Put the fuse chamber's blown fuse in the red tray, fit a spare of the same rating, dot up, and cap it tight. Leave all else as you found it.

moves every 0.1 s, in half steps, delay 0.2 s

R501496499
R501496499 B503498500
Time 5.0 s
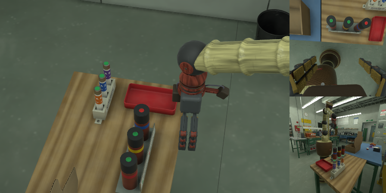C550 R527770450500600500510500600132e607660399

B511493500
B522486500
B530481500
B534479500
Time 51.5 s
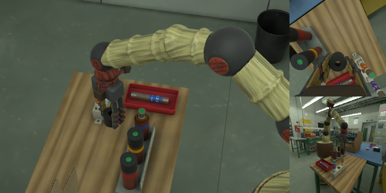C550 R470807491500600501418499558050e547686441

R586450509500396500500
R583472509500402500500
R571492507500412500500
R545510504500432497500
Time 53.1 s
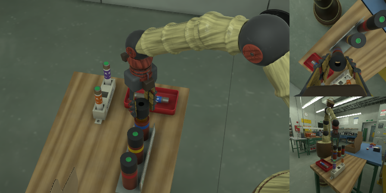C550 R494803494500600500420500440050e562677438

R503512497
hold
hold
R501502499500550500500
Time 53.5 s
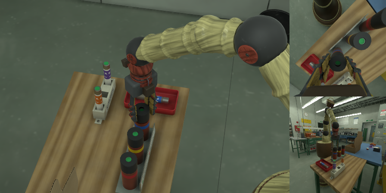C550 R494808494500600500420500440050e560679440

R501502499500598500500
R501502499500626500500
R503502497500628500500
R503502497500630500500
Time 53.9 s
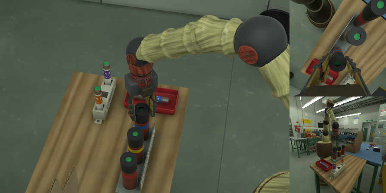C550 R494808494500600500405500467050e560679440

R504502499499630499500
R504502499499630499500
R504502499500630500500
R506502497499630499500
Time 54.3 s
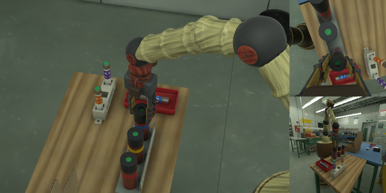C550 R494808494500600500415500553050e560679440

R506500497499630499500
R506500497499630499500
R506500497499630499500
R506500494499630499500
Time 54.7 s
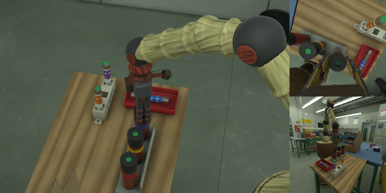C550 R493808494500600500488500599050e560679440

R506500494499630499500
R506500494499628499500
R506500494499628499500
R506500494499630499500
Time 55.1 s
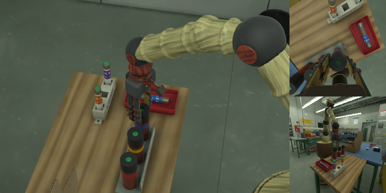C550 R494808494500600500570500571050e560679440

R504498493499630499500
R504498493497630500500
R503498494499630501500
R503498494500630500500
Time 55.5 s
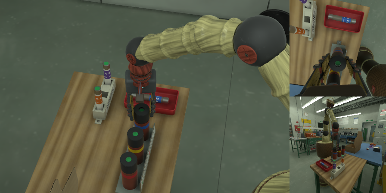C550 R494808495500600500600500490050e560679440

R503498494500630500500
R502498493500630500500
R500498494500630500500
R502498496500628500500
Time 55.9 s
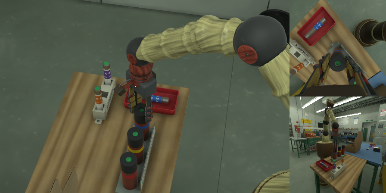C550 R494808494500600500555500416050e560679440

R502498496500620500500
R502498496500580500500
R502498496500534500500
Re487498510
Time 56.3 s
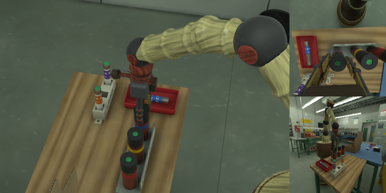C550 R494808494500600500471500404050e560679440

hold
hold
hold
R500498497500500500514
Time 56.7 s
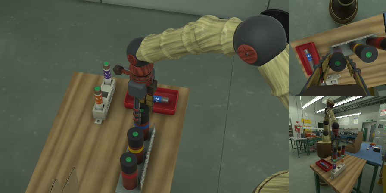C550 R494808494500600500457500410050e560678440

hold
hold
hold
hold
hold
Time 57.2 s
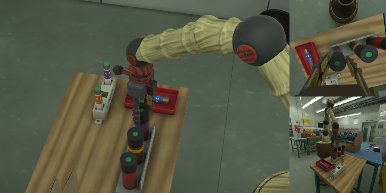C550 R494809494500600500457500410058e560679440

R504496499500474500500
R503496497500426500500
R503496497500388500500
R500496497499374501500
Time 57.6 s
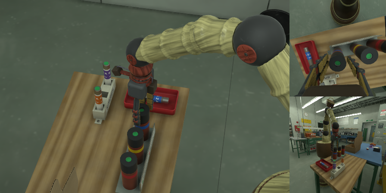C550 R494809494500600500468500405064e560679440

R501496499499372501500
R501496499500372500500
R503496497501372501500
R503496497500372500500
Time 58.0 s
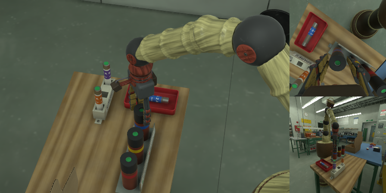C550 R494809494500600500551500414064e560679440

R503496497500372500500
R501496499500372500500
R501496499499372501500
R501496499500372500500
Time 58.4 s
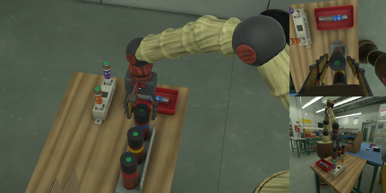C550 R494809494500600500599500486064e560679440

R501496499501374501500
R501496499501374501500
R503496497500372500500
R501496499500372500500
